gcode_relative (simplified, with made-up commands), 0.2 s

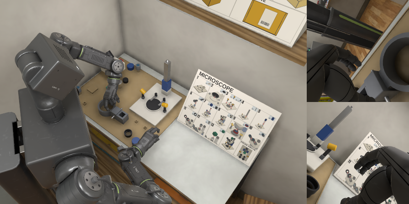R 397 142 88, 58 32 -75, 62 42 66, 55, tips 13 6 104, 20 73 105, 5 73 106, -8 34 55, -18 32 50. L 273 391 88, 18 -31 -93, 82 57 -3, 58, tips 13 -5 105, 20 -75 106, 6 -74 105, -9 -33 55, -18 -33 50. Base. Camera 149 -554 1278, 21 59 -78, 94 -34 0

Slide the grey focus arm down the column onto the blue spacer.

T1 G91 G1 X0.0 Y0.0 Z0.0 A0.0 B0.0 C0.0 S54.6
T2 G91 G1 X-1.2 Y2.0 Z-1.8 A0.5 B-0.5 C-0.7 S57.8
